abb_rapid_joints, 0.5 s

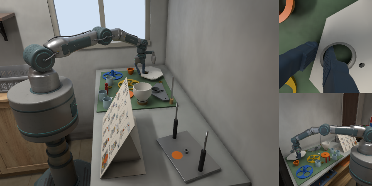R joints -37 79 36 -1 63 129, 653 456 37, 3 0 -100, 100 -3 3, 16. Torso joints 243. Base. Camera 412 -1104 733, 12 86 -49, 99 -14 -1
MoveAbsJ [-36.6,78.6,36.5,-1.4,63.4,128.8], vmax, fine, tool0;
g_MoveTo 15.9;
Set_torso [243.4];
Set_base [0.0,0.0,0.0];

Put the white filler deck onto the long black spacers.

MoveAbsJ [-36.6,77.0,37.9,-1.6,63.2,128.9], vmax, fine, tool0;
g_MoveTo 0.0;
